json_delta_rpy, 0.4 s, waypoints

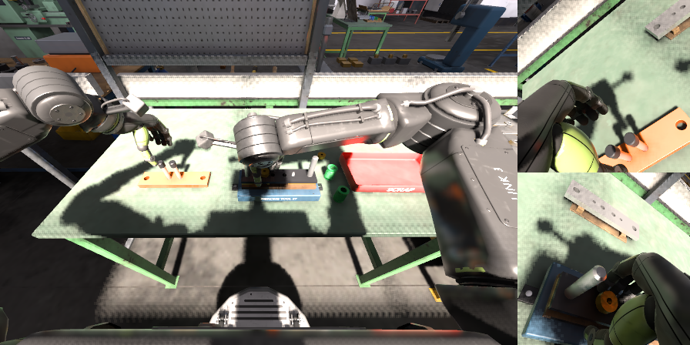R 418 -4 79, 0 0 -100, 98 -21 0, 45, tips 15 19 124, 21 77 126, 2 80 126, -13 75 121, -28 78 109. L 460 269 128, -1 -7 -100, -100 5 0, 66, tips 15 -6 124, 21 -87 126, 4 -87 125, -12 -88 122, -28 -89 109. Base. Head 0 48. Camera 102 1 439, 67 0 -74, 0 -100 0

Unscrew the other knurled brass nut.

{"right": {"position": {"x": 14.6, "y": 19.0, "z": 0.3}, "rotation": {"roll": 0.2, "pitch": 0.1, "yaw": 0.4}, "grip": 0.41, "thumb": {"thumb_x": -0.1, "thumb_y": 0.1, "thumb_z": 0.0}, "index": {"index_x": -0.2, "index_y": -3.9, "index_z": -0.1}, "middle": {"middle_x": 1.9, "middle_y": -7.5, "middle_z": -1.4}, "ring": {"ring_x": 0.0, "ring_y": 0.1, "ring_z": 0.0}, "little": {"little_x": 0.0, "little_y": 0.1, "little_z": -0.7}}, "left": {"position": {"x": -0.1, "y": 0.2, "z": -0.2}, "rotation": {"roll": 0.4, "pitch": -0.3, "yaw": -0.6}, "thumb": {"thumb_x": 0.0, "thumb_y": -0.3, "thumb_z": 0.0}, "index": {"index_x": 0.0, "index_y": 0.2, "index_z": 0.0}, "middle": {"middle_x": 0.0, "middle_y": -0.5, "middle_z": 0.0}, "ring": {"ring_x": 0.0, "ring_y": 0.2, "ring_z": 0.0}, "little": {"little_x": 0.1, "little_y": 0.0, "little_z": 0.0}}, "base": {"forward": -0.2, "left": 0.0, "turn_left": 0.0}, "head": {"pan": -0.1, "tilt": -0.1}}
